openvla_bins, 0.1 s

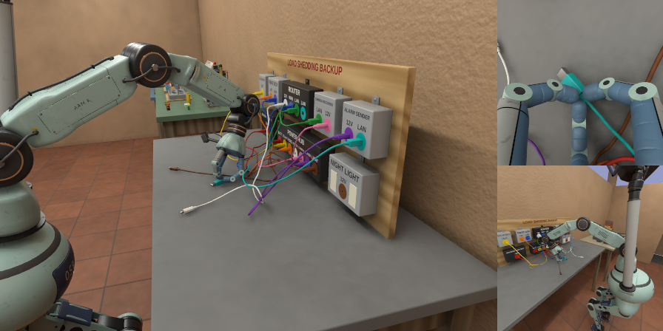R -85 47 1057, -29 95 -12, 50 26 83, 8, tips 0 -10 131, 11 6 132, -11 5 133. Base. Camera 424, -4 -93 -35

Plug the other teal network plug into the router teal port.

127 123 126 128 128 128 0 128 128 128 128 128 128 128 128 128 128 128 128
